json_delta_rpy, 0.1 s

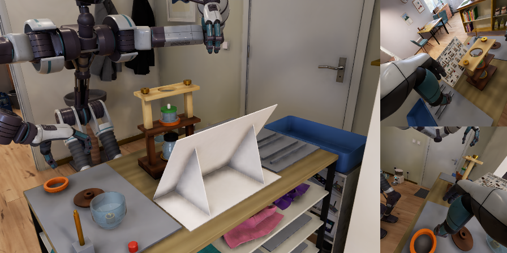R 579 -310 126, -22 27 -94, 10 96 25, 90, tips 21 3 153, 30 113 155, 6 113 155. L 651 282 423, 0 0 -100, -86 50 0, 59, tips 21 -18 153, 34 -98 154, 9 -98 154. Base. Camera 1548 -568 588, -72 58 -38, 64 77 -3

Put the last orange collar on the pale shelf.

{"right": {"position": {"x": -2.6, "y": -7.6, "z": -5.1}, "rotation": {"roll": -2.4, "pitch": -2.1, "yaw": 2.5}, "grip": 0.76}}
